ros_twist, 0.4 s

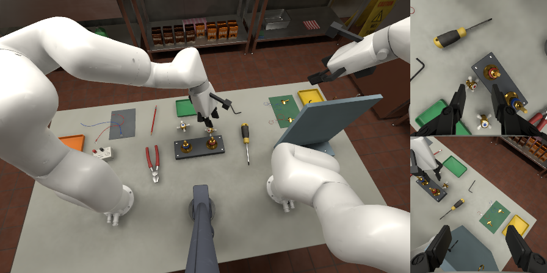R 336 -395 366, 40 38 -83, 71 -70 2, 89. L 333 -61 142, -28 -28 -92, -84 53 9, 46. Camera -96 -5 789, 47 -3 -88, -7 -100 0

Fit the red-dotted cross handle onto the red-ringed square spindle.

right_twist: {linear: {x: 0.000, y: 0.000, z: 0.000}, angular: {x: 0.00, y: 0.00, z: 0.00}}
right_gripper: {position: 0.089}
left_twist: {linear: {x: 0.000, y: 0.026, z: -0.010}, angular: {x: -0.04, y: 0.20, z: 0.69}}
left_gripper: {position: 0.050}
